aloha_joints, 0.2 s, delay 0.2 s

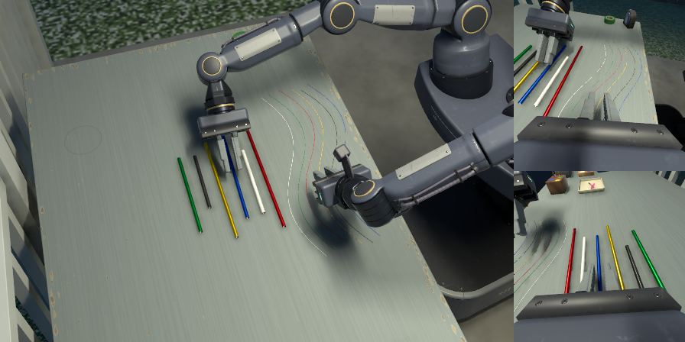R joints 8 74 5 25 33 76 86, 730 -106 33, 17 81 -56, 98 -21 0, 16. L joints -2 49 -1 74 40 64 70, 574 25 64, -3 -81 -59, -100 3 0, 16. Torso joints 395. Camera 1057 714 1196, -25 -54 -80, -90 44 -2
[-0.038, 0.860, -0.019, 1.291, 0.691, 1.115, 1.214, 0.14, 0.137, 1.292, 0.080, 0.443, 0.574, 1.324, 1.499, 0.15, 0.395]

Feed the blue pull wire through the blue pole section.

[-0.038, 0.860, -0.019, 1.291, 0.691, 1.115, 1.214, 0.14, 0.143, 1.296, 0.082, 0.461, 0.575, 1.308, 1.482, 0.15, 0.395]
